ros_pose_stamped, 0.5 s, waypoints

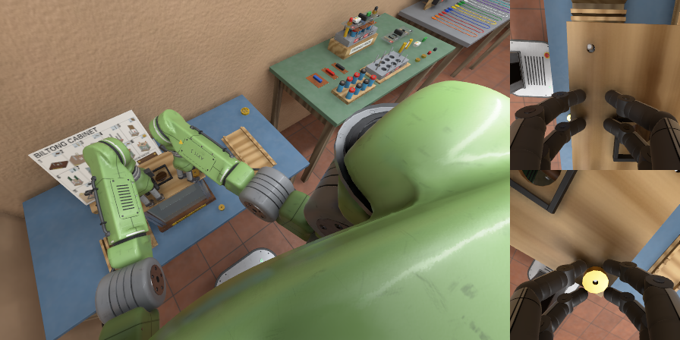R 495 -43 1017, 0 0 -100, 60 -80 0, 18, tips 19 -17 147, 18 17 147, -18 18 146, -18 -17 147. L 500 116 1014, 1 0 -100, 100 2 1, 20, tips 18 18 146, 18 -18 147, -18 -18 147, -18 18 147. Base. Camera 84 -36 1676, 39 -26 -88, -56 -83 0
right_pose: {position: {x: 0.4949, y: -0.0433, z: 1.0173}, orientation: {x: 0.949, y: 0.316, z: 0.000, w: 0.001}}
right_gripper: {position: 0.0177}
right_thumb: {thumb_x: 0.0186, thumb_y: -0.0168, thumb_z: 0.1465}
right_index: {index_x: 0.0184, index_y: 0.0170, index_z: 0.1466}
right_middle: {middle_x: -0.0184, middle_y: 0.0178, middle_z: 0.1463}
right_ring: {ring_x: -0.0184, ring_y: -0.0166, ring_z: 0.1465}
left_pose: {position: {x: 0.5001, y: 0.1160, z: 1.0137}, orientation: {x: 0.699, y: 0.715, z: 0.003, w: 0.003}}
left_gripper: {position: 0.0204}
left_thumb: {thumb_x: 0.0185, thumb_y: 0.0183, thumb_z: 0.1463}
left_index: {index_x: 0.0184, index_y: -0.0181, index_z: 0.1466}
left_middle: {middle_x: -0.0184, middle_y: -0.0180, middle_z: 0.1465}
left_ring: {ring_x: -0.0184, ring_y: 0.0183, ring_z: 0.1466}
base: {forward: 0.0000, left: 0.0000, turn_left: 0.000}

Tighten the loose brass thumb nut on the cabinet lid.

right_pose: {position: {x: 0.4960, y: -0.0428, z: 1.0109}, orientation: {x: 0.942, y: 0.337, z: 0.000, w: 0.002}}
right_gripper: {position: 0.0032}
right_thumb: {thumb_x: 0.0186, thumb_y: -0.0104, thumb_z: 0.1465}
right_index: {index_x: 0.0184, index_y: 0.0090, index_z: 0.1463}
right_middle: {middle_x: -0.0184, middle_y: 0.0111, middle_z: 0.1464}
right_ring: {ring_x: -0.0184, ring_y: -0.0089, ring_z: 0.1461}
left_pose: {position: {x: 0.4966, y: 0.1167, z: 1.0021}, orientation: {x: 0.699, y: 0.715, z: 0.001, w: -0.001}}
left_gripper: {position: 0.0284}
left_thumb: {thumb_x: 0.0187, thumb_y: 0.0178, thumb_z: 0.1471}
left_index: {index_x: 0.0184, index_y: -0.0265, index_z: 0.1494}
left_middle: {middle_x: -0.0184, middle_y: -0.0282, middle_z: 0.1505}
left_ring: {ring_x: -0.0184, ring_y: 0.0219, ring_z: 0.1481}
base: {forward: 0.0006, left: 0.0006, turn_left: 0.001}
